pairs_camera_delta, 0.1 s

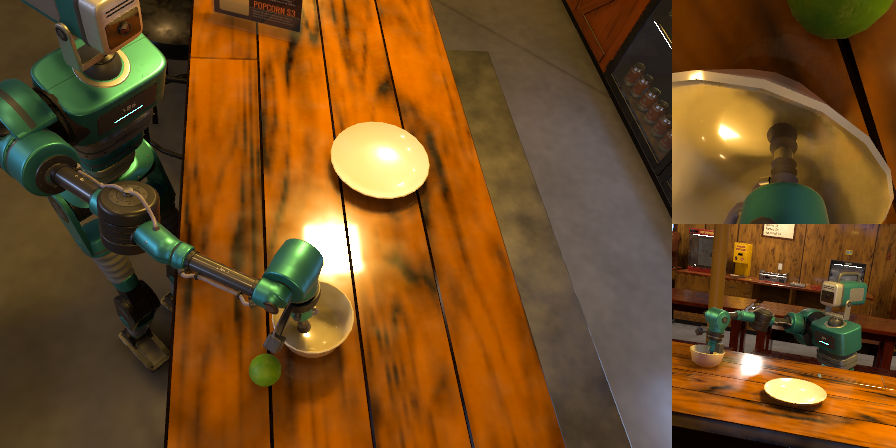R -56 180 1007, 2 63 78, -99 -10 11, 0. Camera 2007, 12 -56 -82

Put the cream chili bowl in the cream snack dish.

position x=+0 y=+2 z=+2 rotation rx=-0.1 ry=-0.1 rz=+0.0
